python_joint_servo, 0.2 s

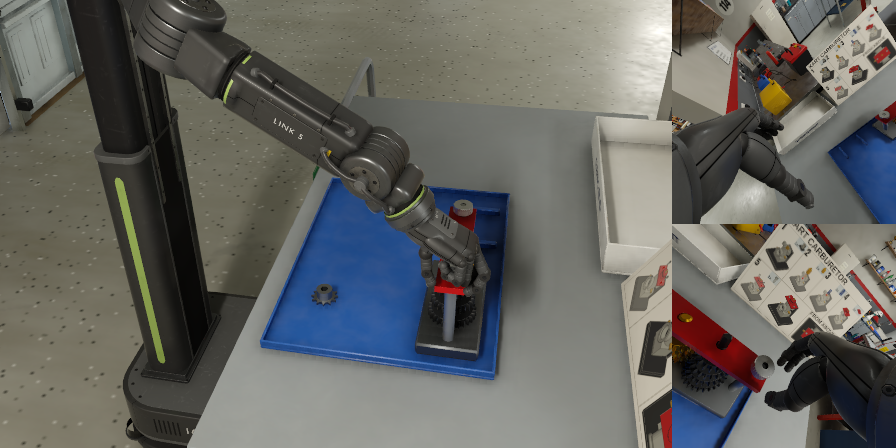R joints 77 59 -108 52 112 -27 -13, 598 -524 153, 0 0 -100, 100 -4 0, 36, tips 13 14 105, 20 63 105, 5 63 105, -8 34 56, -18 33 50. L joints 135 0 -112 88 -81 68 -95, 499 -103 486, 0 0 -100, -100 0 0, 81, tips 13 10 103, 18 -89 104, 3 -90 105, -11 -90 102, -24 -88 86. Torso joints 887. Base. Camera 645 -1301 797, -20 79 -58, 97 22 -4
right.servo_j([1.345, 1.036, -1.881, 0.916, 1.950, -0.465, -0.227])
right.gripper.move(0.036)
right.move_thumb(0.013, 0.014, 0.105)
right.move_index(0.020, 0.063, 0.105)
right.move_middle(0.005, 0.063, 0.105)
right.move_ring(-0.008, 0.034, 0.056)
right.move_little(-0.018, 0.033, 0.050)
left.servo_j([2.357, -0.005, -1.963, 1.537, -1.407, 1.187, -1.659])
left.gripper.move(0.081)
left.move_thumb(0.013, 0.010, 0.103)
left.move_index(0.018, -0.089, 0.104)
left.move_middle(0.003, -0.090, 0.105)
left.move_ring(-0.011, -0.090, 0.102)
left.move_little(-0.024, -0.088, 0.086)
torso.move(0.887)
base.move(0.000, 0.000, 0.000)

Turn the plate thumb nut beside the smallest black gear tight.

right.servo_j([1.342, 1.029, -1.877, 0.904, 1.952, -0.463, -0.231])
right.gripper.move(0.037)
right.move_thumb(0.013, 0.015, 0.105)
right.move_index(0.020, 0.065, 0.105)
right.move_middle(0.005, 0.065, 0.106)
right.move_ring(-0.008, 0.034, 0.055)
left.servo_j([2.358, -0.006, -1.962, 1.538, -1.406, 1.188, -1.658])
